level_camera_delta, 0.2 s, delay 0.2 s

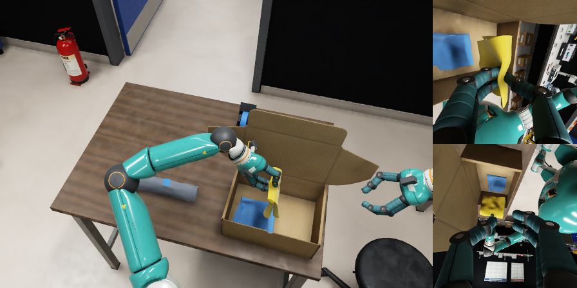R 406 813 431, -65 75 13, -8 11 -99, 25, tips 0 -22 146, 12 21 147, -12 21 147. L 179 924 533, 66 73 -18, 71 -68 -18, 0, tips 0 6 142, 12 -11 146, -12 -10 146. Base. Camera 1184, 1 80 60, 100 -1 0

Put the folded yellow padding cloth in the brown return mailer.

R526483489491518508500t500501500i500500500m500500500 L554555491496501485500t500482490i500519491m500517491 B500500500
